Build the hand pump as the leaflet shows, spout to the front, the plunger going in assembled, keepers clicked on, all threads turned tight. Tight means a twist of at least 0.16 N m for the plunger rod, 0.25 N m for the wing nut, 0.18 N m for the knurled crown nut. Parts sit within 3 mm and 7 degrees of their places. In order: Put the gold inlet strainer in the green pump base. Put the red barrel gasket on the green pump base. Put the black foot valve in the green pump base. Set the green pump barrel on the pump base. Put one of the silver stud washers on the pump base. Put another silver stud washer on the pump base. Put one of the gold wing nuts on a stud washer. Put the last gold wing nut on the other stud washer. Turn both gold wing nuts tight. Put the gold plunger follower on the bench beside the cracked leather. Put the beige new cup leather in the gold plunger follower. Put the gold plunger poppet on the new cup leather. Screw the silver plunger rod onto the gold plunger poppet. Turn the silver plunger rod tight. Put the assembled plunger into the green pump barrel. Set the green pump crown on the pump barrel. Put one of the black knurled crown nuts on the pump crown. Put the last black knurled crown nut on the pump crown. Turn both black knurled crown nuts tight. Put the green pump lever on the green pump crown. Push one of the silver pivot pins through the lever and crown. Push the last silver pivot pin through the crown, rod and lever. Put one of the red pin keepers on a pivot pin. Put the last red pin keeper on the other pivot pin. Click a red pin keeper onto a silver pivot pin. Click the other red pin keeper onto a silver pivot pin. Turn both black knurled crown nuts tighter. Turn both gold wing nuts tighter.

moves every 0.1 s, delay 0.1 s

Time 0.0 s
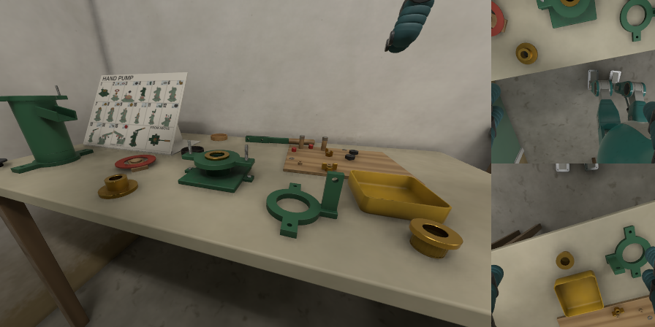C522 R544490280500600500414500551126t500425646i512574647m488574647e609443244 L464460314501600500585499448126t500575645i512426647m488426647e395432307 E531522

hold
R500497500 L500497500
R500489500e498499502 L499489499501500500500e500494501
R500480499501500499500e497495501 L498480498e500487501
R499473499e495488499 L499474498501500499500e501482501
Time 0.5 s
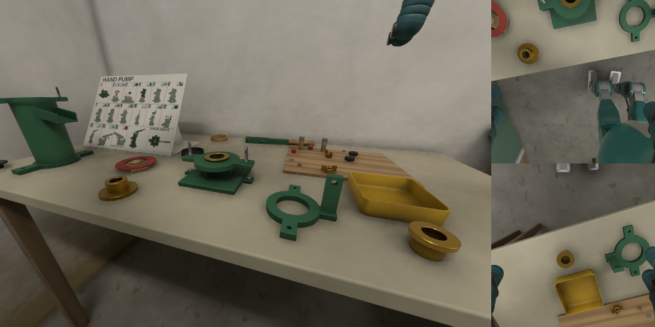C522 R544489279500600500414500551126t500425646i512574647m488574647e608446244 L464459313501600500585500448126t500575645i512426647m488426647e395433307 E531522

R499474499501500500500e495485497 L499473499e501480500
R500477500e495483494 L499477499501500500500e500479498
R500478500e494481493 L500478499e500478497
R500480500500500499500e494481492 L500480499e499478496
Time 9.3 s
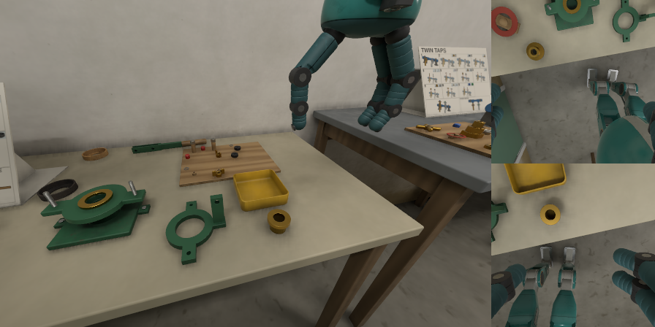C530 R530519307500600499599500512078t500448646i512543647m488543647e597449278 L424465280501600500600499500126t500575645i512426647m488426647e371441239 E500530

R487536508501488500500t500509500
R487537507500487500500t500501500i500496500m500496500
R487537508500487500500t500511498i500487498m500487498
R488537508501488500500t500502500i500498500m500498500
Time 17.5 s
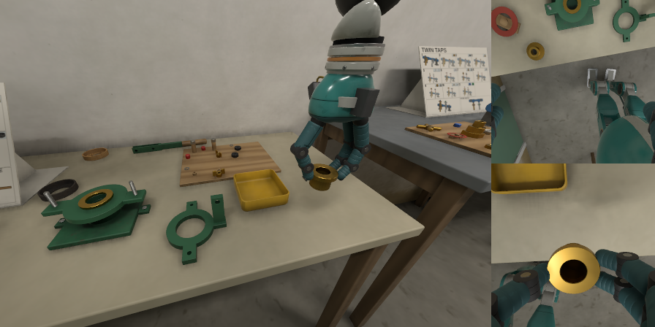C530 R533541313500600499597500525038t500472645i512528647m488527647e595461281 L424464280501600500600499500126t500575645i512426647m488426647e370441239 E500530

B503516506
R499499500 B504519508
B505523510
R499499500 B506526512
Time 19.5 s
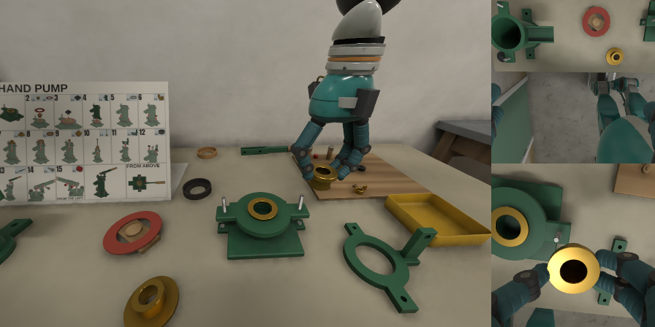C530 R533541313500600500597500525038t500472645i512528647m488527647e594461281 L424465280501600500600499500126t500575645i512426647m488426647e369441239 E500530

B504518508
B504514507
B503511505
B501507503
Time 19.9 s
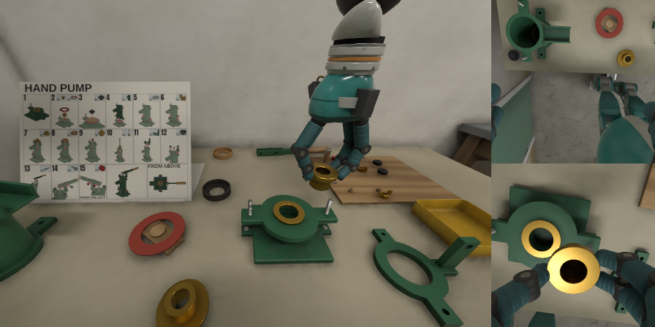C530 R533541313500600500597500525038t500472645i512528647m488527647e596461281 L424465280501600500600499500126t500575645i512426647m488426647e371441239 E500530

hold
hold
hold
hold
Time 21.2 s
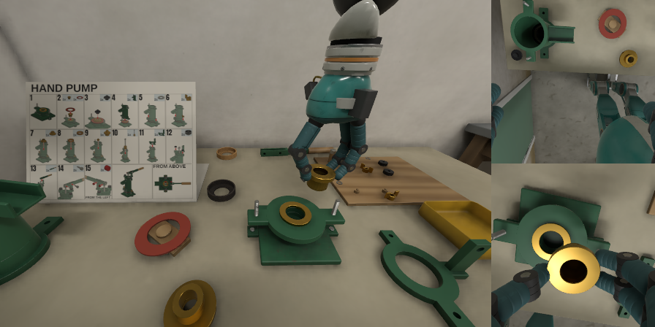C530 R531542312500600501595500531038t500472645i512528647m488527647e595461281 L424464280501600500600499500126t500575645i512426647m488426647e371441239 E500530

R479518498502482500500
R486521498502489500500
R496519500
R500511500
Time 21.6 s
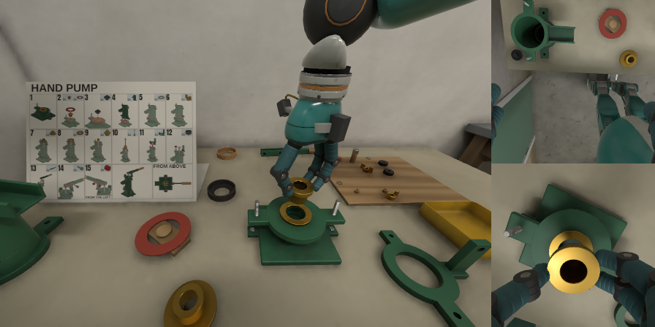C530 R524549312500600504587498550038t500472645i512528647m488527647e589465284 L424465280501600500600499500126t500575645i512426647m488426647e371441239 E500530

hold
hold
hold
R501501500499500500500
R501503500
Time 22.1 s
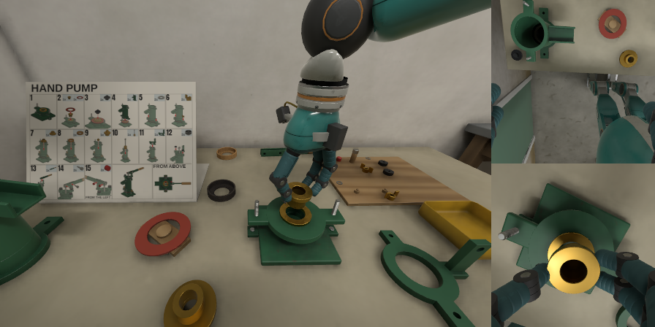C530 R524551312499600504587499549038t500472645i512528647m488527647e589467284 L424465280501600500600499500126t500575645i512426647m488426647e371441239 E500530

R500504499499500500500
R499505498499500499500
R499505498498500499500
R500505499
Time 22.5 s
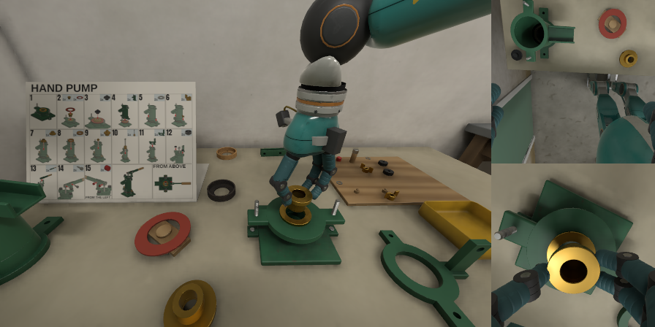C530 R524553311500600502587499549038t500472645i512528647m488527647e588468284 L424465280501600500600499500126t500575645i512426647m488426647e371441239 E500530

R500504499499500500500
R500503499
R500503500
R500504500
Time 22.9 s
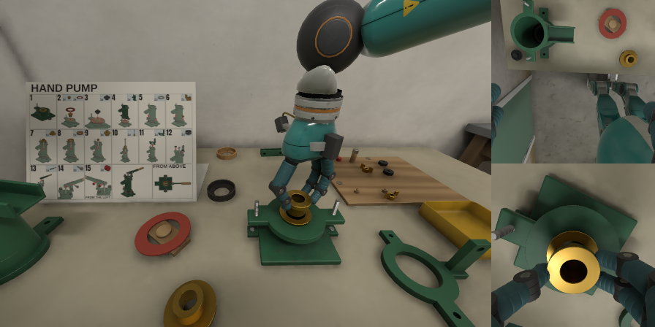C530 R524555311500600500587500549038t500472645i512528647m488527647e588469284 L424465280501600500600499500126t500575645i512426647m488426647e371441239 E500530

R500505500
R500505500
R500505500
R500505500
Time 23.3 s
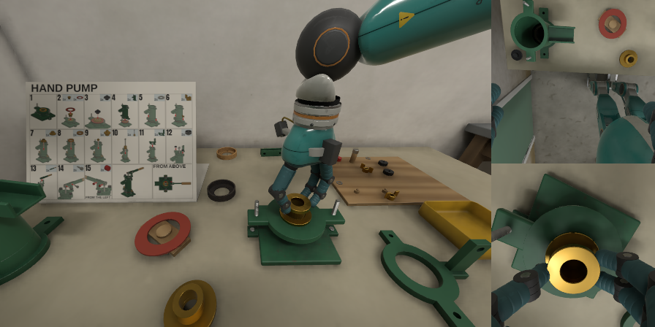C530 R524557311500600500587500549038t500472645i512528647m488527647e587471284 L424465280501600500600499500126t500575645i512426647m488426647e371441239 E500530

R500505500
R500505500
R500505500
R500505500
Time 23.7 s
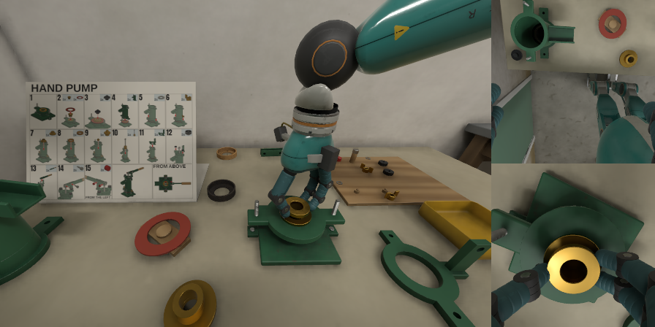C530 R524560311500600500587500549038t500472645i512528647m488527647e587473285 L424465280501600500600499500126t500575645i512426647m488426647e371441239 E500530

R500500500
hold
hold
hold
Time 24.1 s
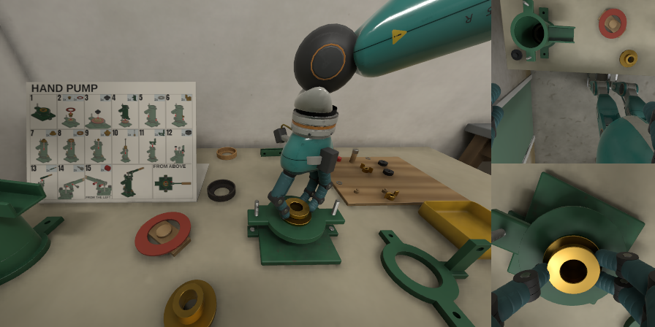C530 R524560311501600500587499549038t500472645i512528647m488526646e587473285 L424465280501600500600499500126t500575645i512426647m488426647e371441239 E500530

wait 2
Rt500514496i500488497m500491498
Rt500506499i500495499m500496499
Rt500499500i500501500m500501500
Rt500498500i500502500m500502500
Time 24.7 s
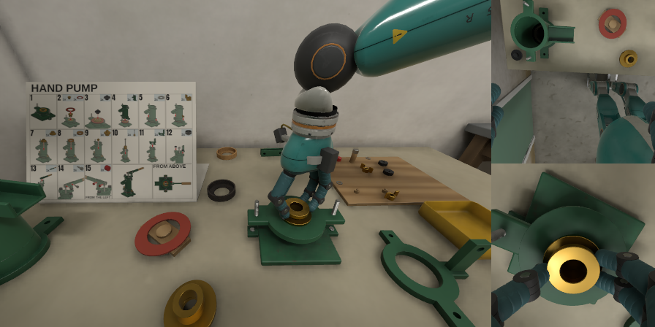C530 R524560311500600500587500549039t500471646i512528647m488527647e587473285 L424465280501600500600499500126t500575645i512426647m488426647e371441239 E500530

Rt500497500i500503500m500503500
Rt500496500i500504500m500504500
Rt500492500i500508500m500509500
hold
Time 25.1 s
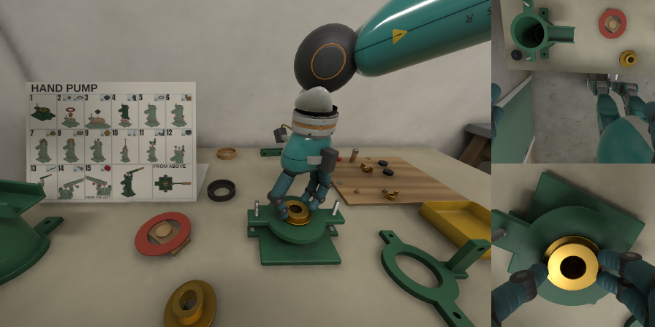C530 R524560311500600500587500549046t500468645i512531647m488530647e587473285 L424465280501600500600499500126t500575645i512426647m488426647e371441239 E500530

hold
hold
hold
hold
R500490499 L504509503500496500500t500497500i500501500m500501500e499500499
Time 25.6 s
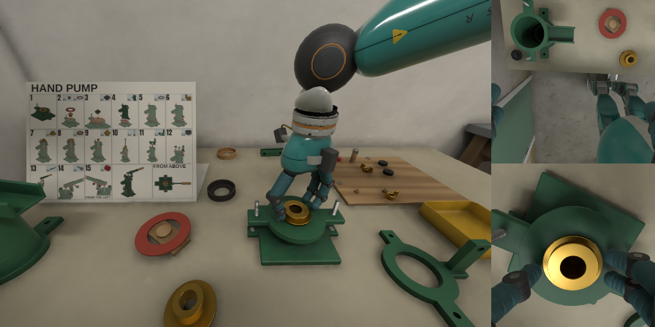C530 R524560311500600500587500549058t500462645i512537647m488537647e587473285 L424465280501600500600499500126t500575645i512426647m488426647e371441239 E500530

R501478499 L508521506500492500500t500491503i500507502m500507502e501498500
R504466500 L511532510500487500500t500497500i500503500m500503500
R508457499 L515541514500483500500t500491502i500507502m500507502
R513450499 L518549516500480500500t500481504i500515504m500515504
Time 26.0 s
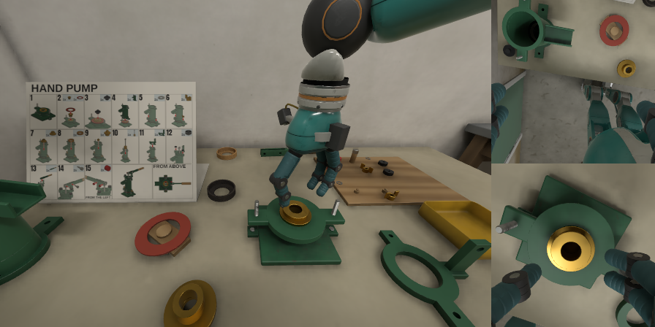C530 R525549310500600500587499549058t500462645i512537647m488537647e589467284 L428475284501600500599499516122t500570647i512430647m488430647e371441240 E500530

R516447499 L519551516501479500500t500498500i500502500m500502500
R517446498 L520552516501479499500t500493501i500506501m500506501
R517446497 L520552516501478499500t500513496i500491497m500491497e509518522
R517447498499500500500 L519552517500478500500e511519523
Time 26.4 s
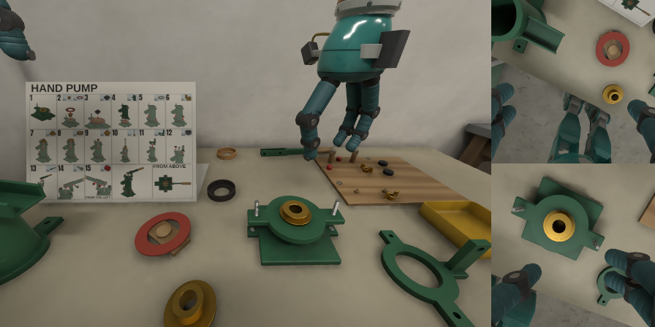C530 R532525310500600501587499549058t500462645i512537647m488537647e597455279 L437498291501600500588499547106t500561649i512438649m488438649e373449249 E500530

R517447498 L519552517500479500500e512526524
R518446499 L519552517501479500500e513531523
R518448498499500500500 L519553517501478500500e515531523
R516450498 L520551517501478500500
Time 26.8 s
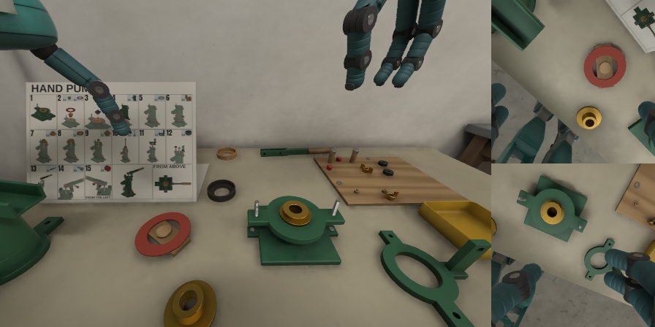C530 R541498309500600500587500549058t500462645i512537647m488537647e604441271 L447525299500600499565500576124t500571646i512430647m488430647e381463262 E500530

R514458498 L520552516501478500500
R511468499e502485491 L519553516501478500500
R507479500 L518552516501480499500
R503489500 L516549514501482499500
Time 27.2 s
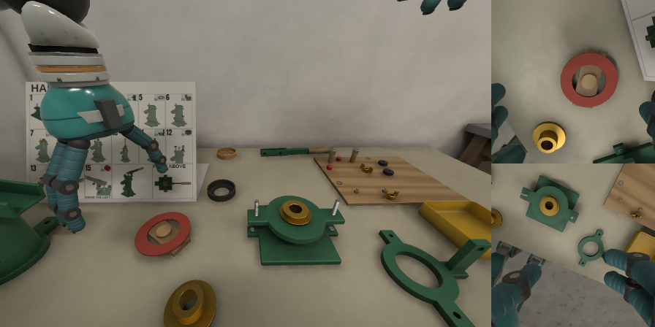C530 R546484309500600500587500549058t500462645i512537647m488537647e606436267 L454546306500600500540500592124t500571645i512430647m488430647e387474269 E500530

L512545511500486500500
L507534506500492500500
L502522502
L500511500
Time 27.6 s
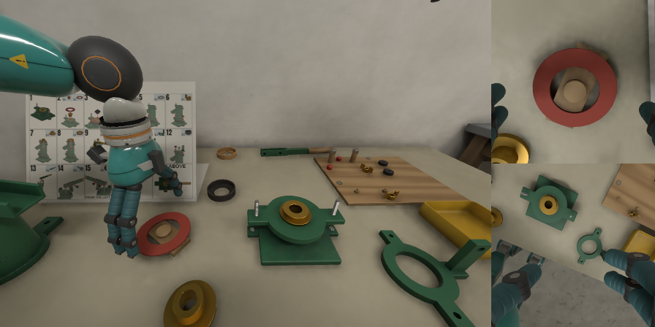C530 R546483309500600500587500549058t500462645i512537647m488537647e606435266 L459563309500600499524501597124t500571645i512430647m488430647e395486272 E500530

hold
hold
hold
L502507499
L504514498
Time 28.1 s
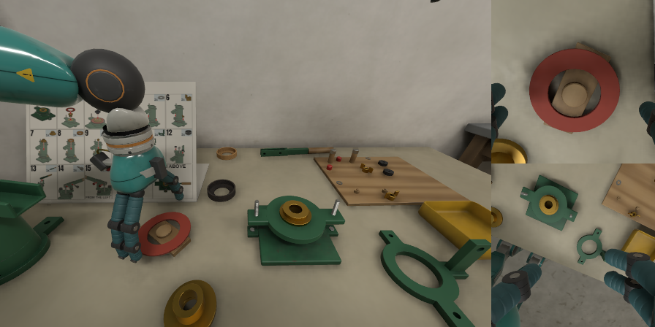C530 R546483309500600500587500549058t500462645i512537647m488537647e606435266 L459565309500600500524500597124t500571645i512430647m488430647e395488272 E500530

L503516498
L501514500
L500508500
hold
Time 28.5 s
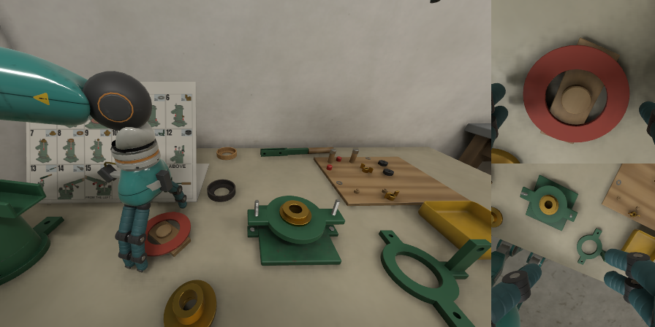C530 R546483309500600500587500549058t500462645i512537647m488537647e606435266 L460571309500600500524500597124t500571645i512430647m488430647e397491272 E500530

L500500500
hold
Lt500495500i500503500m500503500
Lt500487500i500511500m500511500
hold
Lt500491499i500510499m500510499
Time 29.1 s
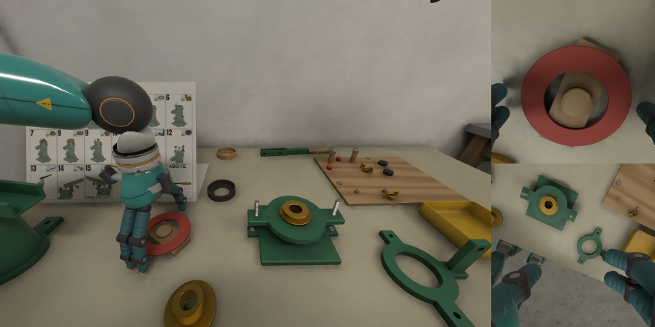C530 R546483309500600500587500549058t500462645i512537647m488537647e606435266 L460572309500600500524500597110t500563646i512437647m488437647e397492272 E500530

Lt500495500i500510499m500510499
Lt500496500i500504500m500504500
Lt500495500i500505500m500505500
Lt500502500i500502500m500502500
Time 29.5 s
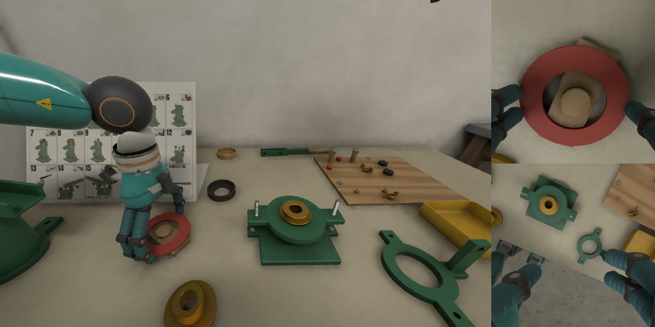C530 R546483309500600500587500549058t500462645i512537647m488537647e606435266 L460572309500600500524500597094t500556646i512445647m488446647e397492272 E500530

Lt500501501i500506500m500505500
hold
Lt500495501i500507500m500507500
Lt500493500
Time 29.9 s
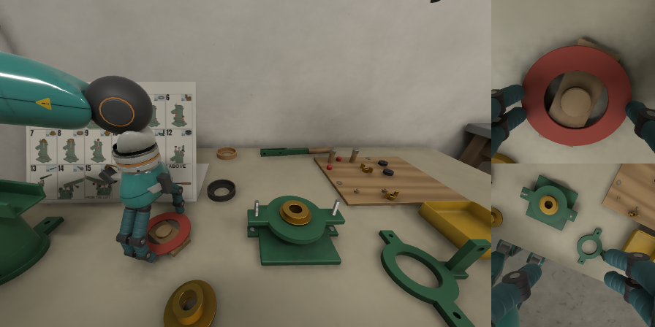C530 R546483309500600500587500549058t500462645i512537647m488537647e606435266 L460572309500600500524500597093t500558646i512448646m488449647e397491272 E500530

Lt500492500m500506500
L500501500i500505500
hold
R502500500 L500499500
R508499500 L500490500
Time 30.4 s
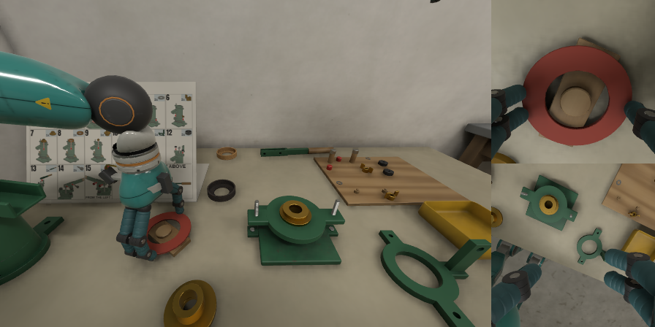C530 R546483309500600500587500549058t500462645i512537647m488537647e606435267 L460572309500600500524500597090t500557646i512450646m488450646e397491272 E500530

R517498500 L503478500t500493500i500508500m500507500
R528498501 L515466501500503500500t500499499i500497500m500496500
R537498501 L528459501500507500500
R532499501 L529466500500508500500t500502500e517482514
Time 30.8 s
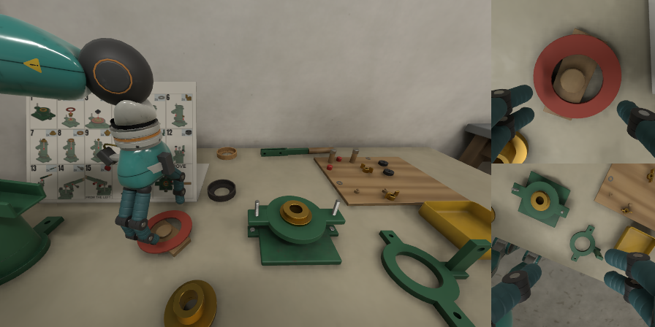C530 R555482309500600500587500549058t500462645i512537647m488537647e610435263 L464560309501600500527500596079t500550645i512454646m488454647e398487274 E500530

R516500500 L515484500
R503500500500499500500 L503497500
hold
hold
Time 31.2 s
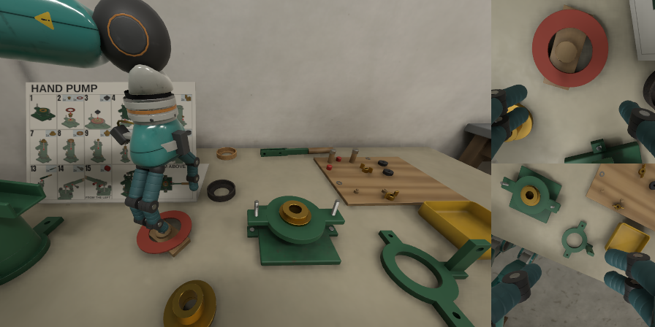C530 R562482309500600500587500550058t500462645i512537647m488537647e615437259 L470554309500600500532500595085t500552646i512450646m488450647e402483278 E500530

R500500500
R501500500 L499500500t500504500i500495500m500495500
R500500500 L496501500500502500500t500513500i500487500m500487500
L493502501500504500500t500517500i500481500m500481500
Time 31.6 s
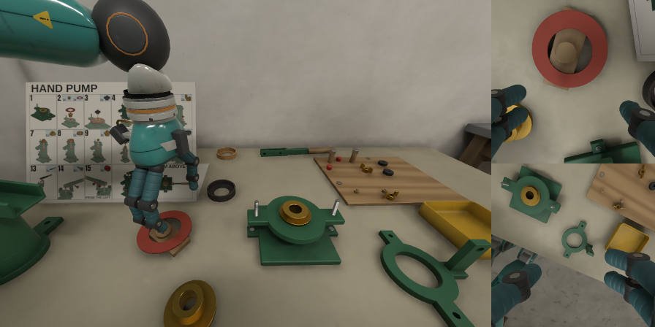C530 R562482309500600500587500550058t500462645i512537647m488537647e615437259 L470554309500600500533500594089t500554646i512448646m488448647e402483277 E500530

L490502501500505500500t500513500
L487503501500506500500t500509500i500491500
L485505501500508501500t500505500m500497500
L485508501500508501500t500503500
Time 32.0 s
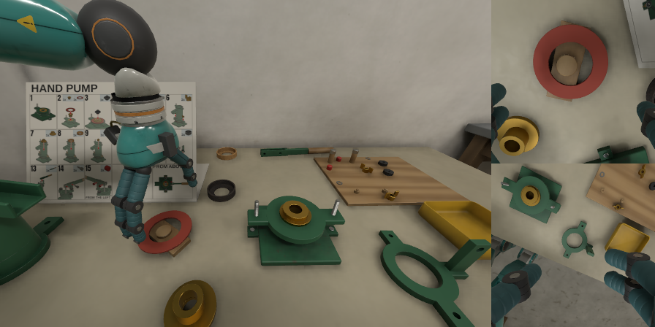C530 R562482309500600500587500550058t500462645i512537647m488537647e615437259 L464555310500600500542500591123t500571646i512430647m488430647e398482275 E500530

L488511501500506500500t500500499
L492513501500503500500t500499500
L497513500
L500511500500501500500
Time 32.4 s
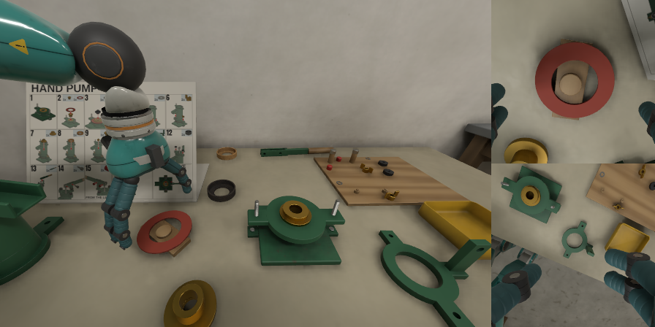C530 R562482309500600500587500550058t500462645i512537647m488537647e615437259 L460560310500600500548500588124t500571645i512430647m488430647e396483274 E500530

L500508500
L500506500
hold
hold
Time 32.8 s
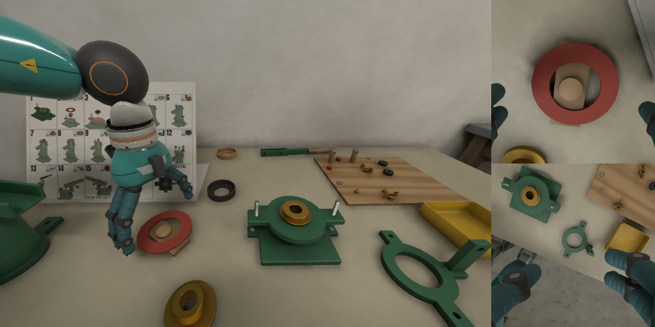C530 R562482309500600500587500550058t500462645i512537647m488537647e615437259 L460563310500600500548500588124t500571646i512430647m488430647e397486274 E500530

hold
L500509500
L500517500
L500520500
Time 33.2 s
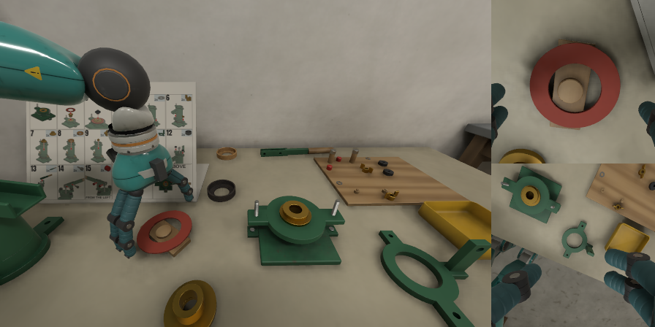C530 R562482309500600500587500550058t500462645i512537647m488537647e615437259 L460567310500600500548500588124t500571646i512430647m488430647e397488273 E500530

L499518500
L499511500
hold
hold
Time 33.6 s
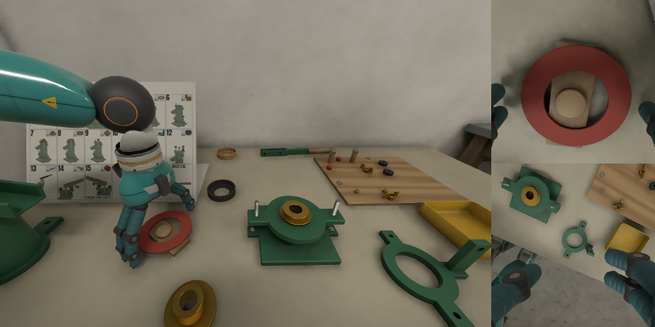C530 R562482309500600500587500550058t500462645i512537647m488537647e615437259 L460572310500600500548500588124t500571646i512430647m488430647e398490273 E500530

hold
Lt500492500i500508500m500508500
Lt500488500i500512500m500512500
Li500511500m500511500
Lt500493500i500511500m500511500
Lt500495500i500504500m500504500
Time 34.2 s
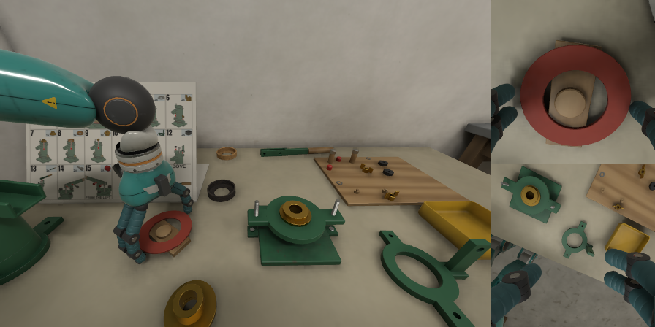C530 R562482309500600500587500550058t500462645i512537647m488537647e615437259 L460572310500600500548500588103t500561646i512441647m488441647e398490273 E500530

Lt500499500i500499500m500504500
Lt500508500i500499500m500504500
hold
Lt500497500i500503500m500501500
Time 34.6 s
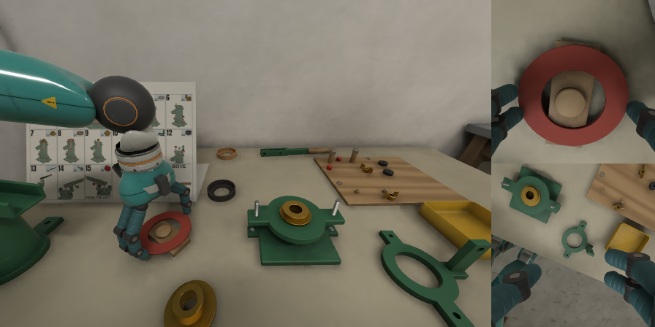C530 R562482309500600500587500550058t500462645i512537647m488537647e615437259 L460572310500600500548500588099t500560646i512442647m488446647e398490273 E500530

Lt500488500i500507500m500503500
Lt500493500i500503500m500501500
Lt500499500i500501500
Lt500496500i500504501m500504500
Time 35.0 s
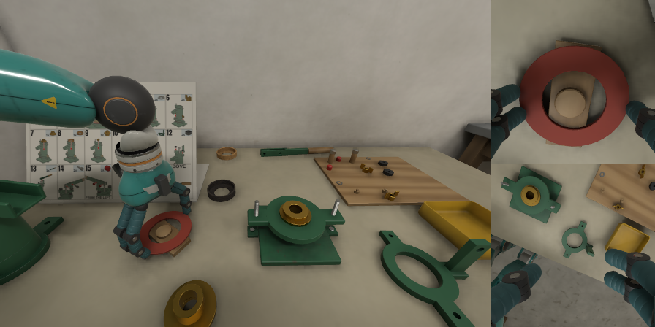C530 R562482309500600500587500550058t500462645i512537647m488537647e615437259 L460572310500600500548500588095t500558646i512444647m488449647e398490273 E500530

Lt500494501i500505501
Lt500493500i500506500m500505500
Lt500493500i500506500m500505500
Li500506500
Lm500505500
Lt500494501
L500495500
L501484500
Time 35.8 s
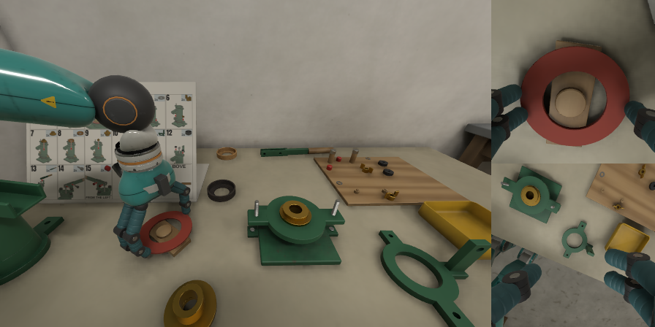C530 R562482309500600500587500550058t500462645i512537647m488537647e615437259 L460571310500600500548500588091t500556645i512446646m488450647e398490273 E500530

L508472501500495500500t500494500i500506500m500503500
L520462501500486500500t500499499i500500499m500496500
L531459500500479500500i500499500
L523474500500485500500
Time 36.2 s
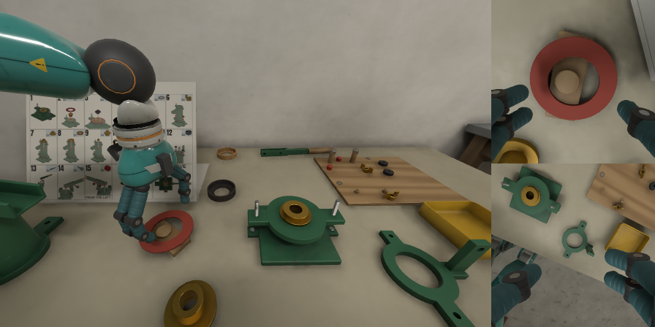C530 R562482309500600500587500550058t500462645i512537647m488537647e615437259 L464560310500600500539500592080t500550646i512452646m488454647e399486275 E500530

L509492500t500501500
hold
hold
hold
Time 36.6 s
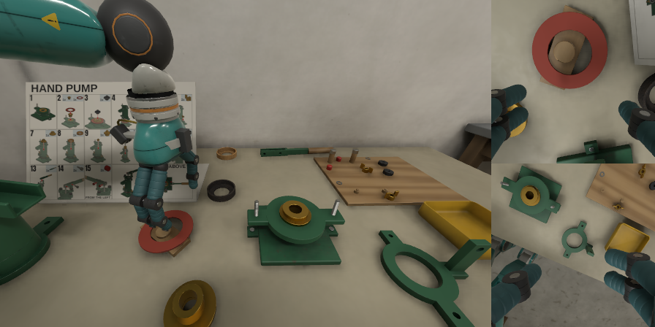C530 R562482309500600500587500550058t500462645i512537647m488537647e615437259 L470554310500600500527500596085t500552645i512449647m488450647e403484278 E500530

L497501500500503500500t500501500i500499500m500499500
L492502500500505500500t500510500i500491500m500490500
L488503500500508500500t500516500i500482500m500482500
L485504501500510500500t500517500i500483500m500483500
